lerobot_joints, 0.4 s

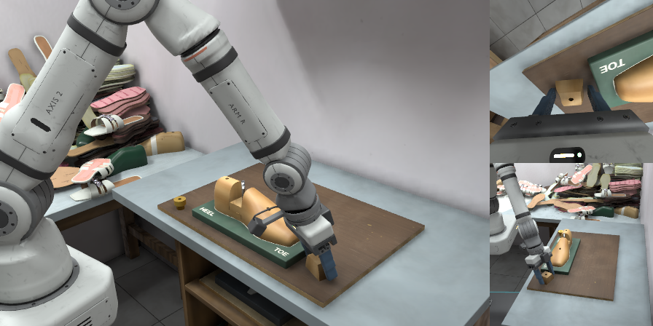R joints 50 31 118 25 15 -42, 419 -390 31, 28 -16 -95, 51 86 1, 62. Torso joints 494. Camera -254 -734 568, 73 56 -40, 60 -80 -4
{"j1.pos": 50.0, "j2.pos": 30.7, "j3.pos": 117.9, "j4.pos": 25.0, "j5.pos": 15.2, "j6.pos": -42.3, "grip.pos": 56, "t1.pos": 493.7}

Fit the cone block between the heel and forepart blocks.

{"j1.pos": 50.1, "j2.pos": 30.8, "j3.pos": 117.8, "j4.pos": 25.1, "j5.pos": 15.1, "j6.pos": -42.5, "grip.pos": 20, "t1.pos": 493.7}
